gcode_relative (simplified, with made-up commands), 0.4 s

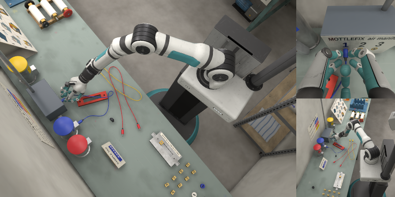R 534 -537 50, 75 -17 -64, -63 -46 -62, 27, tips 0 -25 147, 23 -8 146, 11 15 146, 12 -17 93, -17 -6 146. Base. Camera 712 -63 1323, -35 -9 -93, -62 77 16

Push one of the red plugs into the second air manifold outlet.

G91 G1 X-23.0 Y34.7 Z31.9 A2.1 B8.0 C2.0 S26.9
